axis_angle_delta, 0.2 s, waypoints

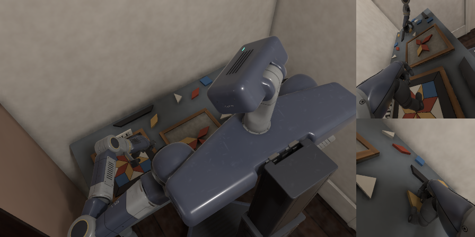R 437 -340 3, 0 0 -100, 99 11 0, 17, tips 17 24 106, 17 69 108, 6 44 72, -10 40 65, -21 39 58. L 371 224 87, 0 -1 -100, -26 97 0, 33, tips 16 -14 108, 16 -80 110, 6 -43 74, -10 -40 66, -22 -39 59. Base. Camera -238 335 1133, 54 -25 -81, -52 -85 -8

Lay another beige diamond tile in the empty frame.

right position: 0.1 0.0 0.6; gripper: 0.2; thumb: 0.0 0.3 -0.1; index: 0.1 -0.5 -0.1; middle: 0.0 0.0 -0.3; ring: 0.0 0.0 -0.3; little: 0.0 0.0 -0.2
left position: 0.0 0.0 0.0; gripper: 3.3; thumb: 0.0 0.0 0.0; index: 0.0 0.0 0.0; middle: 0.0 0.0 -0.1; ring: 0.0 0.0 0.0; little: 0.0 0.0 0.0
base: 0.0 0.0 0.0
